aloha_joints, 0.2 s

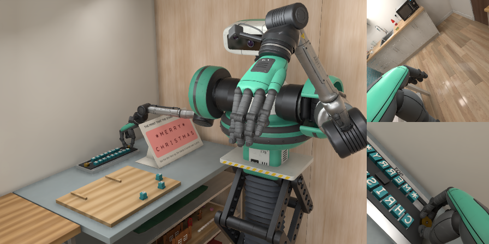R joints -50 25 84 74 56 -54 -3, -104 -796 40, 0 0 -100, 22 -97 0, 14, tips 15 28 124, 24 54 125, 6 62 126, -10 40 61, -21 40 55. L joints 90 30 -31 77 46 -113 21, 562 247 494, 0 0 -100, -100 0 0, 96, tips 15 12 123, 21 -106 124, 4 -106 125, -13 -107 122, -28 -104 102. Torso joints 344. Base. Camera 1192 578 728, -75 -59 -29, -61 79 -3
[1.579, 0.516, -0.533, 1.349, 0.802, -1.965, 0.360, 1.00, 0.015, 0.012, 0.123, 0.021, -0.106, 0.124, 0.004, -0.106, 0.125, -0.013, -0.107, 0.122, -0.028, -0.104, 0.102, -0.868, 0.432, 1.468, 1.288, 0.979, -0.941, -0.059, 0.15, 0.015, 0.028, 0.124, 0.024, 0.054, 0.125, 0.006, 0.062, 0.126, -0.010, 0.040, 0.061, -0.021, 0.040, 0.055, 0.344, 0.000, 0.000, 0.000]

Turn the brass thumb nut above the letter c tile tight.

[1.577, 0.518, -0.532, 1.351, 0.803, -1.965, 0.360, 1.00, 0.015, 0.012, 0.123, 0.021, -0.106, 0.124, 0.004, -0.106, 0.125, -0.013, -0.107, 0.122, -0.028, -0.104, 0.102, -0.798, 0.424, 1.439, 1.383, 0.591, -1.058, 0.499, 0.00, 0.017, 0.044, 0.120, 0.022, 0.047, 0.122, 0.006, 0.050, 0.121, -0.010, 0.040, 0.059, -0.021, 0.040, 0.053, 0.344, 0.000, 0.000, 0.000]
